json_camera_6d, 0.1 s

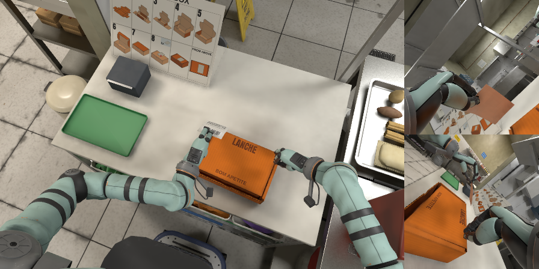R 227 82 879, -18 19 97, -69 -72 2, 0, tips 12 35 104, 17 42 105, 3 41 105. L 20 0 862, 31 -49 81, -20 80 56, 0, tips 13 -35 104, 17 -44 104, 4 -44 105. Base. Camera 978, -2 -38 -93
{"right": {"position": [0.227, 0.082, 0.879], "rotation": [-0.702, 0.662, -0.261, -0.689, -0.724, 0.018], "gripper": 0.000, "thumb": [0.012, 0.035, 0.104], "index": [0.017, 0.042, 0.105], "middle": [0.003, 0.041, 0.105]}, "left": {"position": [0.020, 0.000, 0.862], "rotation": [0.929, 0.338, -0.151, -0.201, 0.803, 0.562], "gripper": 0.000, "thumb": [0.013, -0.035, 0.104], "index": [0.017, -0.044, 0.104], "middle": [0.004, -0.044, 0.105]}, "base": [0.000, 0.000, 0.000]}

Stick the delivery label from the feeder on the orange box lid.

{"right": {"position": [0.227, 0.082, 0.879], "rotation": [-0.702, 0.662, -0.262, -0.689, -0.724, 0.018], "gripper": 0.001, "thumb": [0.014, 0.042, 0.102], "index": [0.017, 0.036, 0.103], "middle": [0.004, 0.040, 0.104]}, "left": {"position": [0.064, 0.027, 0.853], "rotation": [0.927, 0.341, -0.155, -0.202, 0.803, 0.561], "gripper": 0.001, "thumb": [0.014, -0.046, 0.100], "index": [0.017, -0.036, 0.101], "middle": [0.004, -0.040, 0.103]}, "base": [0.000, 0.000, 0.000]}
